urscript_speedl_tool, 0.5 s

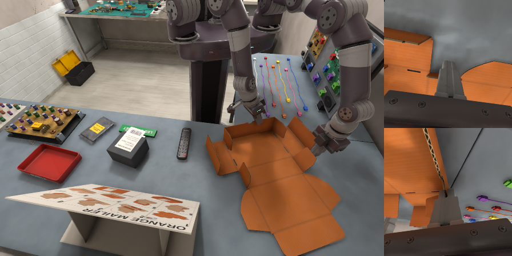R 289 583 557, 46 89 -1, -26 15 95, 2. L 471 592 389, -1 100 1, 27 1 -96, 0. Base. Camera 659, -1 75 66, 100 2 0

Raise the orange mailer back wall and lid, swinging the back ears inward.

speedl(in_tool([0.000, 0.000, 0.000, 0.00, 0.00, 0.00]), a=5) # right
rq_move(255) # right
speedl(in_tool([-0.136, 0.001, 0.009, 0.00, 0.00, 0.00]), a=5) # left
rq_move(255) # left
set_base([0.000, 0.000, 0.000])
